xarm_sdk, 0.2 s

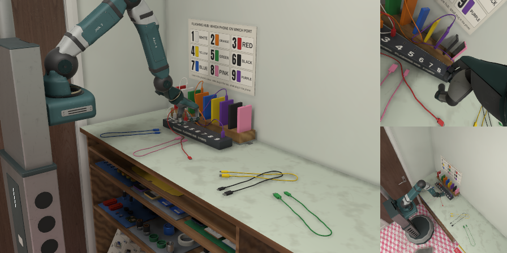R 568 -60 111, 5 3 -100, 98 -20 5, 7, tips 17 31 106, 18 63 108, 6 43 74. Base. Camera -550 -1573 732, 56 76 -32, 80 -60 -1
arm.set_servo_cartesian([567.6, -59.8, 110.6, 177.4, -2.4, 78.4])
arm.set_gripper_position(65)
arm.move_thumb(17.4, 30.8, 106.1)
arm.move_index(17.9, 62.9, 107.5)
arm.move_middle(6.2, 43.3, 74.1)
base.move(0.0, 0.0, 0.0)

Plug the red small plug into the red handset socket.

arm.set_servo_cartesian([542.0, -99.7, 83.8, 177.7, -1.5, 74.9])
arm.set_gripper_position(62)
arm.move_thumb(17.3, 30.4, 106.0)
arm.move_index(17.9, 62.6, 107.5)
arm.move_middle(6.1, 44.0, 74.2)
